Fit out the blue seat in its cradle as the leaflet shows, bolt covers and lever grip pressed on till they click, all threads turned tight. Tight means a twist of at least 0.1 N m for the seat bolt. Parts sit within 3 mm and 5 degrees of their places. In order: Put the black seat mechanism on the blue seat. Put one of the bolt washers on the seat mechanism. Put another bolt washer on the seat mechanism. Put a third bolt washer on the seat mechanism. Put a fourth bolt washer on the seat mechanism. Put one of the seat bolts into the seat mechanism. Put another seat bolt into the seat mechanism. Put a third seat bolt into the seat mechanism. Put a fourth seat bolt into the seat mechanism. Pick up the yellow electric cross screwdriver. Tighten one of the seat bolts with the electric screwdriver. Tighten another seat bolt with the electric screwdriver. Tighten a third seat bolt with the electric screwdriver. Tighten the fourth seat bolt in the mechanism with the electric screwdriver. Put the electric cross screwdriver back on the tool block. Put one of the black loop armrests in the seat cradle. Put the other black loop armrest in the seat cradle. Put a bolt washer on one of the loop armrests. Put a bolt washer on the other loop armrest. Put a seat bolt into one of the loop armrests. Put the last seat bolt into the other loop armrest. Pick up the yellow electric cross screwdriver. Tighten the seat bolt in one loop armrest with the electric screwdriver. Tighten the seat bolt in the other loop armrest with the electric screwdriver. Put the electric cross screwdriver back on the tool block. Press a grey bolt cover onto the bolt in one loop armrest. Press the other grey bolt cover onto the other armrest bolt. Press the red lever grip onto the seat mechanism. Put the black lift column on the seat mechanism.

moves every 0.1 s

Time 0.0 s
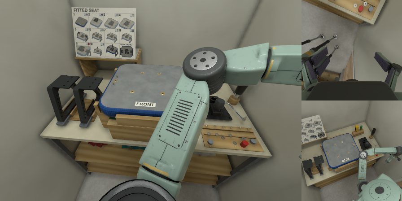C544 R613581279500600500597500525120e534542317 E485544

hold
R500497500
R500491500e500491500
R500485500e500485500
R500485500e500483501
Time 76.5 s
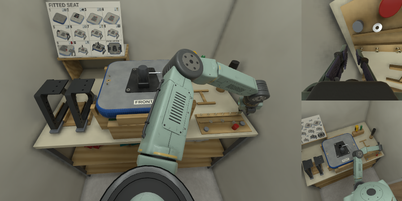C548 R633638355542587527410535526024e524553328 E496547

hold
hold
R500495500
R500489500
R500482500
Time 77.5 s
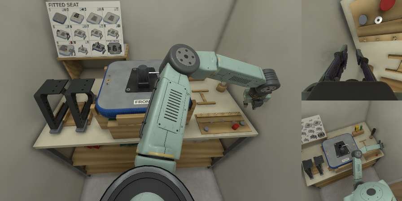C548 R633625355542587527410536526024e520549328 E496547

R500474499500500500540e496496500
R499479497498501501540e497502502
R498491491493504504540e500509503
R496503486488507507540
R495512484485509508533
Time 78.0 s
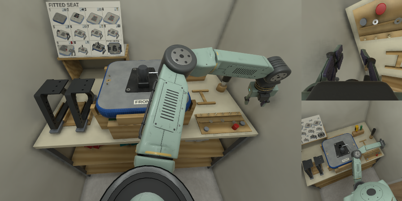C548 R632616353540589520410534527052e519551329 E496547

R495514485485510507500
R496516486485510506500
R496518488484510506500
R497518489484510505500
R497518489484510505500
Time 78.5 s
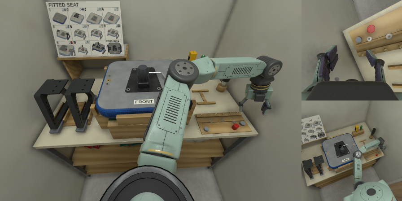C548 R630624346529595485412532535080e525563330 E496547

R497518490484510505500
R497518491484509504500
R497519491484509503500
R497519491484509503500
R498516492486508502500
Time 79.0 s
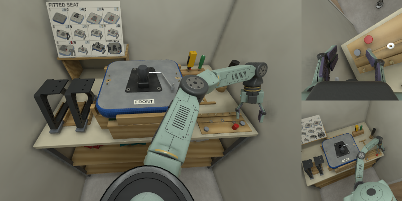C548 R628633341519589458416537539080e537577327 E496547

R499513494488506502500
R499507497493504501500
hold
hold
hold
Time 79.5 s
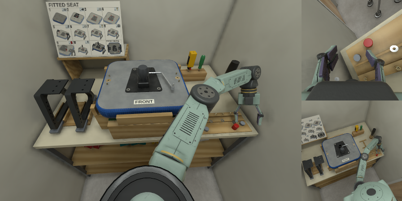C548 R628637339513582444418541541080e545581323 E496547

R500496501
R500491502501499500460
R502492507502494501460
R503496514503488502460
R504501518503485502500
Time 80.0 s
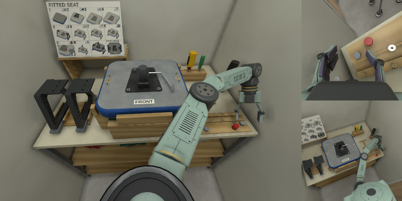C548 R628634341515583446416539537080e544580324 E496547

R504503520503483502500
R505505519503483501500
R504506520503483501460
R504506519502483501460
R504505520502483500463
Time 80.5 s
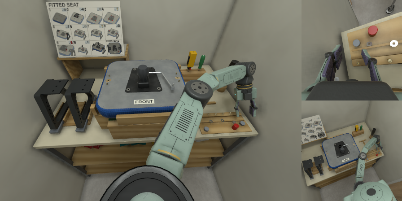C548 R631637352528586458407535509052e540579326 E496547

R504504517502485500500
R503503513501489500500
R502502507501494500500
hold
hold
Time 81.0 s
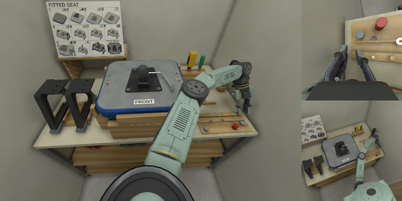C548 R632638357534587465406535495024e537579327 E496547

hold
R500494500
R500488500
R500481500
R500477500
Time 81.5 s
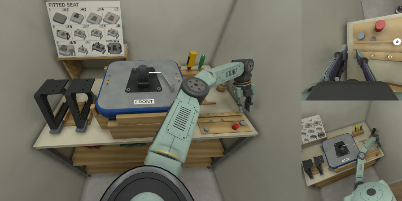C548 R632634357534587465406535495024e537577327 E496547

R500473500
R500472499
R500472500
R500472499500500500536
R499476495500503500500
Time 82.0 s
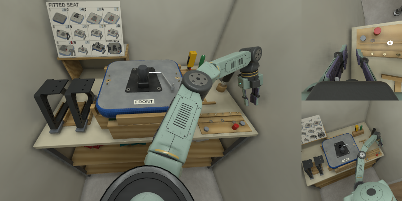C548 R632619357534587465406535495027e537570327 E496547

R496484490500508500500
R494499485501514501500
R493513481502517501500
R494522480501520501500
R493523482500520501500
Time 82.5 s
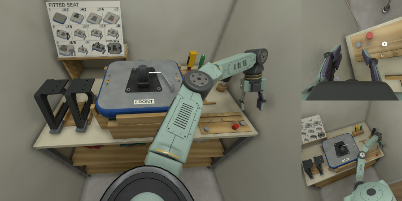C548 R629622349523588459408534522060e538570326 E496547

R494524483500520501500
R494525483500520500500
R494525484499520500500
R494525486498519500500
R496522488498517500500
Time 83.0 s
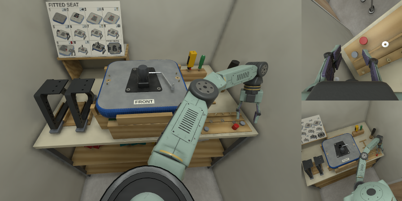C548 R626633341509588453419534549060e543577324 E496547

R497517491498513499500
R498509495
R499503499499502500500
hold
hold
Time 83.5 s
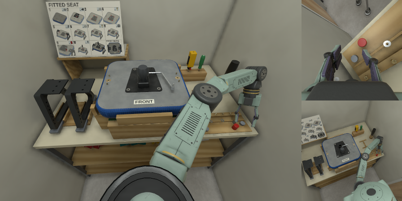C548 R625638339503586450426536557060e547580322 E496547

R500501501499498500500
R500502502498495500500
R500504504496491500500
R501504504495489499500
R501505504495491499500
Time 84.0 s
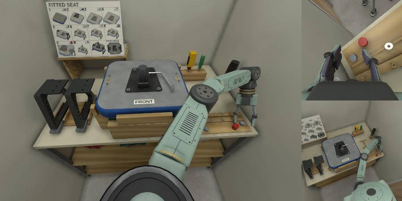C548 R625639340510583446420539545060e545582323 E496547

R501506502497493500500
R501507500
R500506499
R499505498500501500500
R500505497
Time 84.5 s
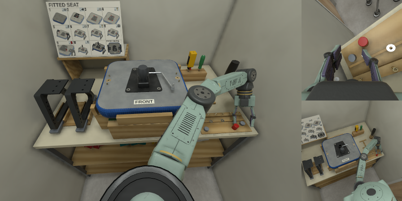C548 R625642340512582445418540541060e543584324 E496547

R500505497500502500500
hold
hold
hold
R501500500499499500500
R501498501
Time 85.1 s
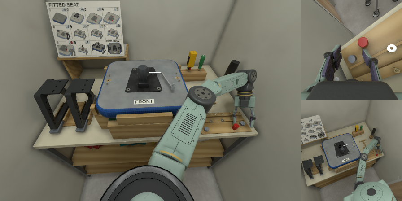C548 R625642340512582445419540542060e544584323 E496547

R501498501499498499500
R501499501
R499502501
R497504500500501500500
R493503499500505500500
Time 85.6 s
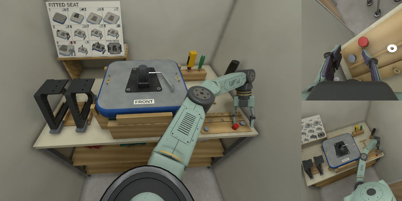C548 R625642340513582444418541541060e543585324 E496547

R489502497500510500500
R487502496500512500500
R487501497500511500500
R487501498500507500500
R487501497500504500500
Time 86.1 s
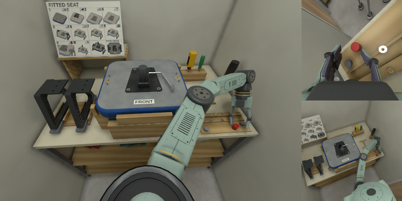C548 R620643339504582443426541553059e542584324 E496547

R487501496500505501500
R487501494499508501500
R488500493499511500500
R489500493500512500500
R488500494500512500500
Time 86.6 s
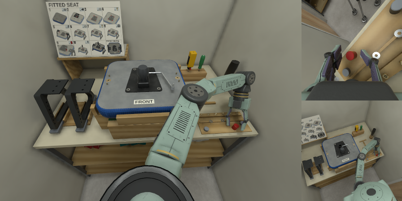C548 R614643336496582443434541562059e538584326 E496547

R488501495500511500500
R487501496500512500500
R487500496500512500500
R487500497499512500500
R486501497499512500500
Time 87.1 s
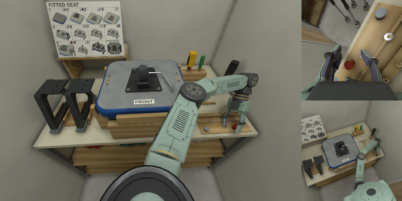C548 R607643334485582445448541575059e536583327 E496547

R487501497500513500500
R487501497500514500500
R487500497500515500500e501494501
R487501498500515500500e501490501
R487501498500513500500e499487502
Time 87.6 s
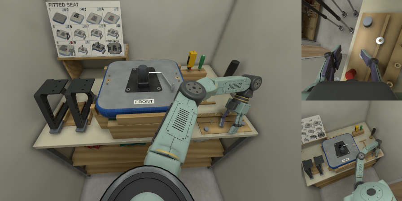C548 R600642333470582451470541586059e536580328 E496547

R487500498500511501500e498489501
R487500498499511500500
R487501498499512500500
R488501499500511500500e497488501
R491501499500509501500
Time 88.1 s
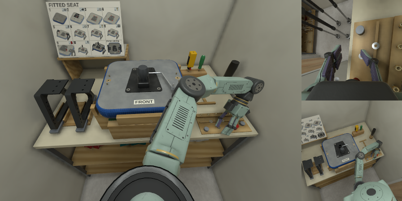C548 R593643332461582458488541591058e534576329 E496547

R494500500
hold
R500500500500500500500
hold
hold
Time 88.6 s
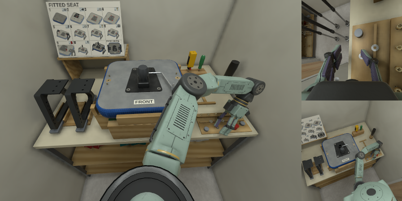C548 R592643332459582460492541591059e534574329 E496547

R500496500
R500491501500501499480e500491500
R499491501501507498500e500486499
R499495501501513496500
R498499500502517496500
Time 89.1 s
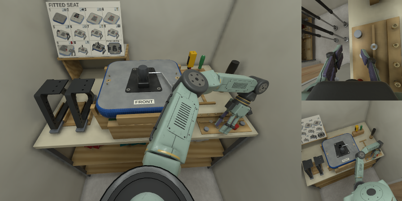C548 R592640332458583465502540592048e533570328 E496547

R498499501502519496500
R498499501502520497500
R499499502502519498500
R498500502501519499500e505486496
R498500501501520499500
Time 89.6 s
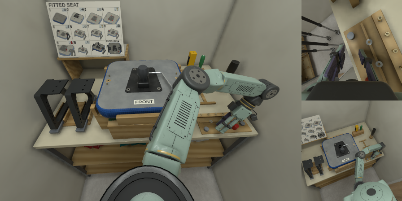C548 R591640333453586482534536587040e534566328 E496547

R498499501501520500500
R498499501501520501500e503492497
R498499502501520502500
R498499502501519502500
R498500501500519503500
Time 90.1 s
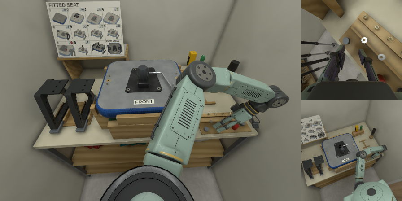C548 R590640333449586500559536572040e535561326 E496547

R498500501500519504500
R498500501500518504500
R498500501500515504500
R499500501500510503500
hold
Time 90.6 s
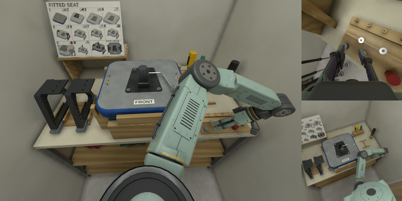C548 R589640334445582517576540551040e537559325 E496547

hold
hold
R500502500
R500504500
R500505500
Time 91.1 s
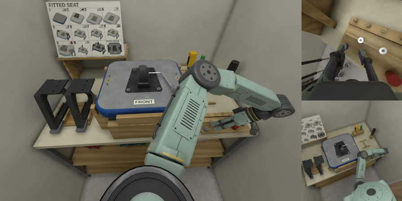C548 R589640334445582517576541550040e537560325 E496547

R500505500500499500500
R500506500
R500506500
R497505501
R494504502
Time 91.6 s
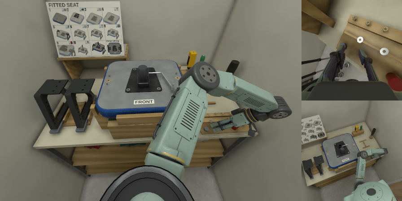C548 R588643334445582516576541551040e537561325 E496547

R490502503
R488502504
R487502504
R487502504500502500500
R488501505500507500500
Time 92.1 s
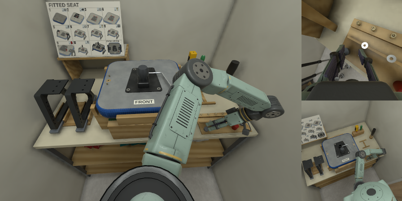C548 R583643336446582518577540549040e533560327 E496547

R489501505500512501500
R491501505500516501500
R493501505500519501500
R493501505499520500500
R494501504499519500500
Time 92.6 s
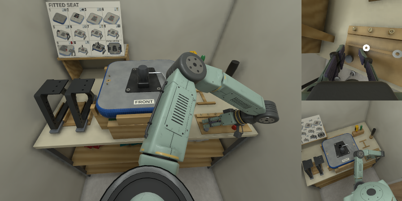C548 R579643339454582533588540524040e527556328 E496547

R494501504500519500500e489488500
R495501504500519501500
R494501503500519501500
R493501503500518500500e482498504
R490501502500513500500e479504506
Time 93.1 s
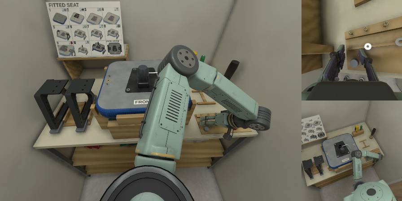C548 R576643340467582547591540494040e520551329 E496547

R488502501499508500500e480506506
R488501500e484502504
R487501500
R487501499
R487501498
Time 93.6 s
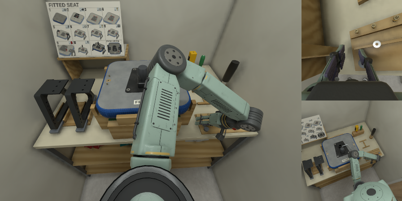C548 R570643340469582548591540490040e512551331 E496547

R488502497
R490501496
R492501494
R495501493
R496501492
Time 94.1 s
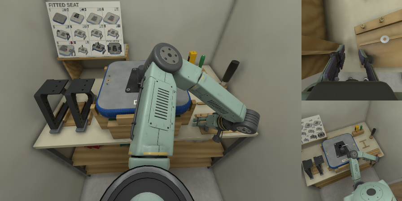C548 R566643338469582548591540490040e509550331 E496547

R498502492
R499501492
R500501491
R499501491
R500501491
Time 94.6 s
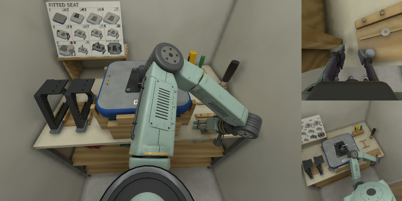C548 R565643333469582548591540490040e509550330 E496547

R500501493
R500501494
hold
hold
hold
R501501498
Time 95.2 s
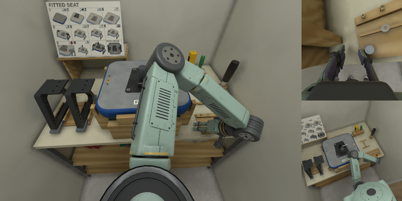C548 R565644331469582548591540490039e510550330 E496547

R501500496
R501500495
R501500495
R500500494
R500500495
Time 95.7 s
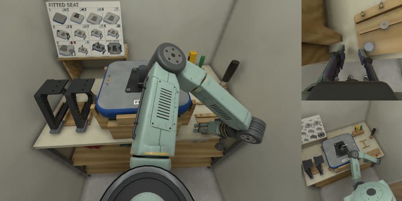C548 R565643329469582548591540490040e511550330 E496547

R500500497
hold
hold
hold
R500496500
R500492500500501500484
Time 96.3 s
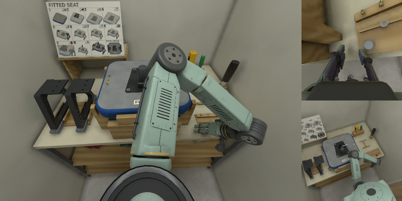C548 R565643328469582548591541490040e511549330 E496547

R501492500497504498500e485503503
R503496500494508495500e473513507
R504499501491511493500e467513506
R504501501491513493500e467506503
R504502500491514493500e468503501
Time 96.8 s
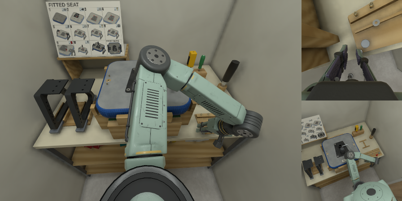C548 R566641328482589542591531473024e499552332 E496547

R504502500491515492500e466506500
R504502500492515491500
R503502500493514491500
R504502499493514491500
R504502500494514490500
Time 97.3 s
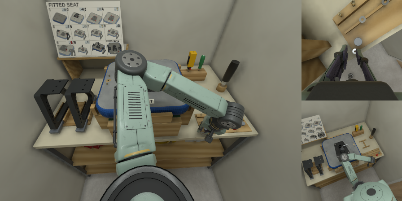C548 R569642328505595531584513447024e482556331 E496547

R503501500495514490500
R503501500496512492500
R503500500498508495500
hold
hold
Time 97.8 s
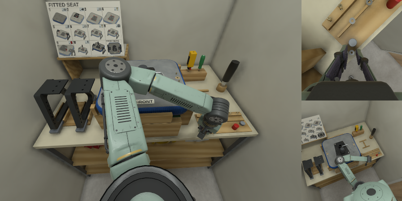C548 R570642328521595523574500433024e472560330 E496547

hold
hold
R499501500
R499502500
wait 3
R500504500
